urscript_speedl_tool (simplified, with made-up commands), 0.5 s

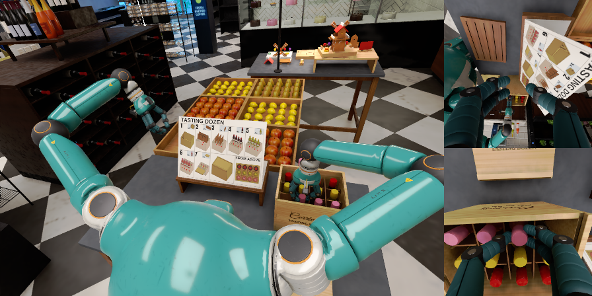R 229 703 557, -1 100 2, -95 -1 30, 16, tips 0 -17 145, 12 17 146, -12 17 147. L -291 474 778, 47 87 -15, 31 -1 95, 26, tips 0 22 146, 12 -21 147, -12 -21 147. Base. Camera 902, -7 61 79, 99 11 0

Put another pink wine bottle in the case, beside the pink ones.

right: speedl(in_tool([0.001, 0.000, 0.016, 0.00, 0.00, 0.00]), a=5)
right: rq_move(252)
right: set_thumb([0.000, 0.000, 0.000])
right: set_index([0.000, 0.000, 0.000])
right: set_middle([0.000, 0.000, 0.000])
left: speedl(in_tool([0.000, 0.000, 0.000, 0.00, 0.00, 0.00]), a=5)
left: rq_move(203)
left: set_thumb([0.000, 0.000, 0.000])
left: set_index([0.000, 0.000, 0.000])
left: set_middle([0.000, 0.000, 0.000])
set_base([0.000, 0.000, 0.000])
